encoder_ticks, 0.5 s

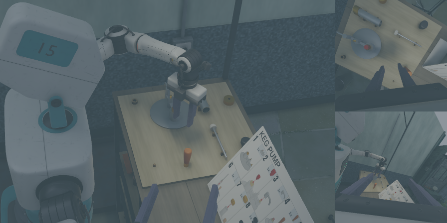R joints 14 66 54 109 -44 89 -35, 318 -332 1323, 48 86 -13, 85 -43 31, 128. L joints 92 38 -79 93 -88 103 92, 488 190 1000, 0 1 -100, 60 -80 -1, 48. Torso joints 358. Base. Camera 72 -948 2212, 21 68 -70, 97 -25 6
2213,2796,2662,3287,1547,3058,1646,128,3095,2481,1150,3110,1044,3217,3097,48,358,0,0,2048

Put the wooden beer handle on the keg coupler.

2213,2797,2662,3288,1547,3057,1646,128,3075,2336,1130,3072,1023,3179,2993,48,358,0,0,2048
